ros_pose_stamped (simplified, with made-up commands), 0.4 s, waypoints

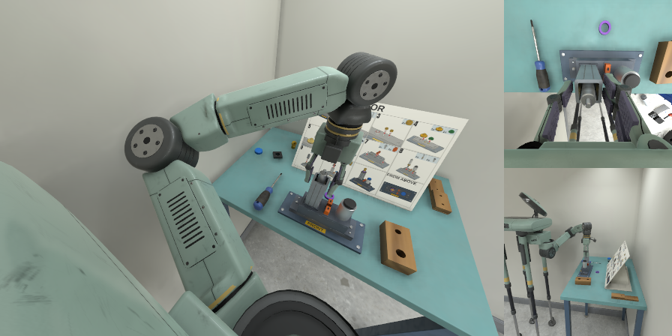R 580 55 157, 0 0 -100, 2 -100 0, 51. Base. Camera 226 45 485, 62 39 -68, 54 -84 0
pose: {position: {x: 0.5796, y: 0.0553, z: 0.1574}, orientation: {x: -1.000, y: -0.009, z: 0.000, w: 0.000}}
gripper: {position: 0.0515}
base: {forward: 0.0000, left: 0.0000, turn_left: 0.000}

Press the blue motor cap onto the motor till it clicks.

pose: {position: {x: 0.5941, y: 0.0776, z: 0.2417}, orientation: {x: -1.000, y: -0.004, z: 0.004, w: 0.002}}
base: {forward: -0.0002, left: -0.0002, turn_left: 0.000}
